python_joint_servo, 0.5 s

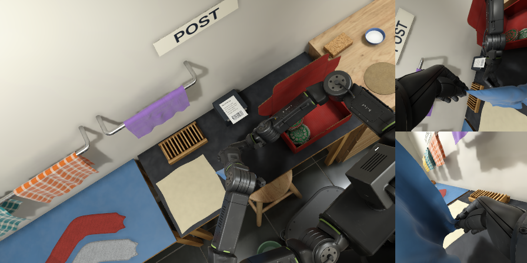R joints 88 13 -109 90 37 -9 123, 496 191 139, -32 79 -52, 93 37 -1, 0, tips 12 36 105, 19 42 105, 6 41 107, -11 38 102, -23 40 92. L joints 131 67 -99 126 -89 70 -167, 452 210 350, 27 21 -94, -72 69 -5, 0, tips 11 -39 104, 19 -43 106, 2 -42 106, -11 -38 102, -24 -40 92. Torso joints 659. Base. Camera 138 340 1502, 38 -10 -92, -67 -72 -19
right.servo_j([1.538, 0.230, -1.900, 1.575, 0.654, -0.150, 2.152])
right.gripper.move(0.000)
right.move_thumb(0.012, 0.036, 0.105)
right.move_index(0.019, 0.042, 0.105)
right.move_middle(0.006, 0.041, 0.107)
right.move_ring(-0.011, 0.038, 0.102)
right.move_little(-0.023, 0.040, 0.092)
left.servo_j([2.285, 1.164, -1.722, 2.198, -1.549, 1.225, -2.907])
left.gripper.move(0.000)
left.move_thumb(0.011, -0.039, 0.104)
left.move_index(0.019, -0.043, 0.106)
left.move_middle(0.002, -0.042, 0.106)
left.move_ring(-0.011, -0.038, 0.102)
left.move_little(-0.024, -0.040, 0.092)
torso.move(0.659)
base.move(0.000, 0.000, 0.000)

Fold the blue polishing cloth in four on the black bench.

right.servo_j([1.885, 0.291, -2.105, 1.819, 0.774, -0.358, 2.214])
right.move_thumb(0.015, 0.063, 0.093)
right.move_index(0.016, 0.027, 0.098)
right.move_middle(0.004, 0.032, 0.102)
left.servo_j([2.200, 1.253, -1.714, 2.109, -1.443, 1.075, -2.934])
left.move_thumb(0.015, -0.064, 0.093)
left.move_index(0.016, -0.026, 0.099)
left.move_middle(0.004, -0.034, 0.103)
left.move_ring(-0.011, -0.039, 0.102)
left.move_little(-0.023, -0.040, 0.092)
torso.move(0.658)
